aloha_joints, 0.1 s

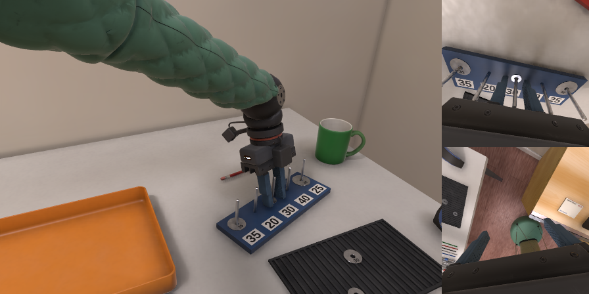R joints 107 27 -84 109 -71 98 -96, 640 37 303, 0 0 -100, 0 -100 0, 110. L joints -52 127 23 84 136 -63 74, 794 570 27, -8 -25 -97, 95 -31 0, 30. Torso joints 533. Camera 283 407 441, 76 43 -49, 49 -87 0
[-0.899, 2.225, 0.394, 1.466, 2.376, -1.102, 1.292, 0.27, 1.873, 0.467, -1.458, 1.901, -1.239, 1.711, -1.667, 1.00, 0.533]

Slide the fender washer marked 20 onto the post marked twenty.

[-0.903, 2.226, 0.395, 1.464, 2.378, -1.104, 1.290, 0.11, 1.873, 0.466, -1.458, 1.900, -1.239, 1.711, -1.668, 1.00, 0.533]
